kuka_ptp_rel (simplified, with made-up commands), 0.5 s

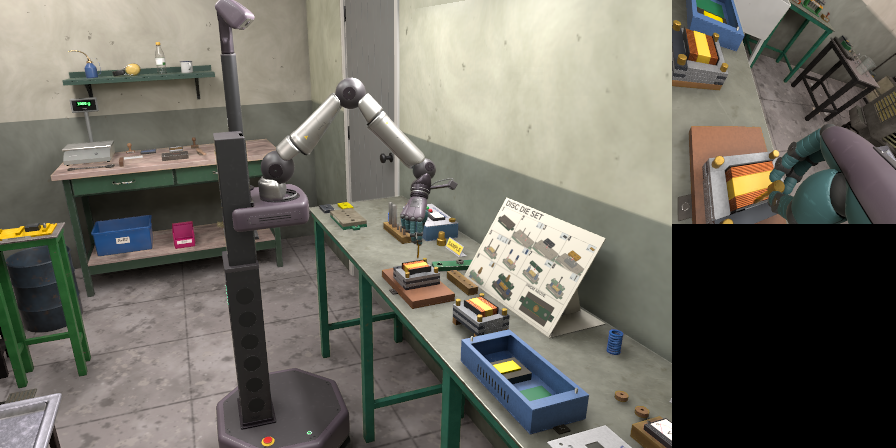R joints 16 47 -8 90 -36 61 130, 463 -283 1010, -2 -3 -100, -62 -78 3, 4, tips 15 37 124, 24 58 125, 6 54 125, -10 42 56, -22 42 51. Torso joints 813. Base. Camera -168 -1754 1625, 22 92 -33, 97 -25 -4

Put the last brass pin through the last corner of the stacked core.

PTP_REL {A1 -0.02, A2 -0.26, A3 -1.14, A4 5.11, A5 2.22, A6 -1.50, A7 5.71}
GRIP(0.0)
SET_ring({ring_x 0.1, ring_y 1.4, ring_z -0.4})
